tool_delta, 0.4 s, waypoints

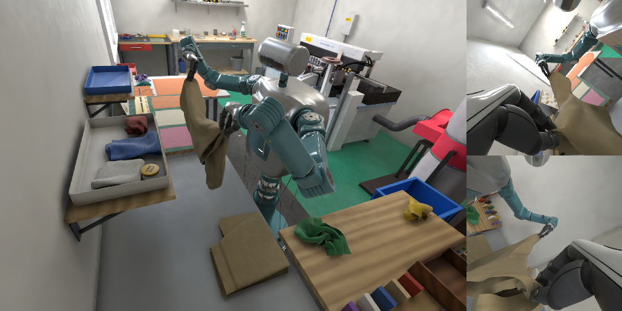R -184 354 1085, -14 82 -56, 44 -45 -77, 0, tips 15 36 125, 21 50 126, 4 51 126. L 3 355 622, -34 88 33, 36 44 -82, 0, tips 16 -34 125, 22 -49 125, 4 -48 126. Base. Camera 860, 4 59 80, 100 -7 0

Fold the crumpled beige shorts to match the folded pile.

R470487504500500500500t504536482i498476488m501488493 L471488510500499500500t504463483i496523489m501512493 B500500500
